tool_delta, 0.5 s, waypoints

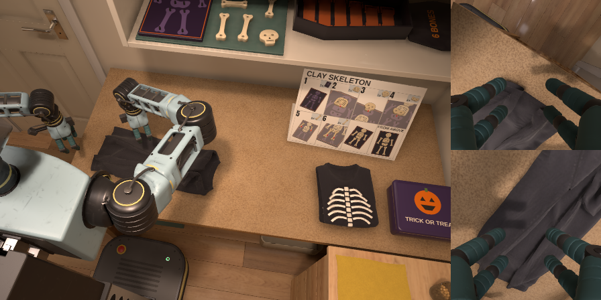R -303 1034 630, -1 100 -5, 38 -5 -92, 44, tips 19 -30 131, 19 30 131, -19 30 131, -19 -30 131. L -558 1037 590, -1 100 -4, -38 4 92, 43, tips 18 30 131, 19 -29 131, -19 -30 131, -19 30 131. Base. Camera 1164, 0 88 47, 100 0 0

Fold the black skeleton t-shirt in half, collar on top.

R423408493503504428501t500500500i500500500m500500500r500500500 L449450492498496427501t500500500i500500500m500500500r500500500 B500500500
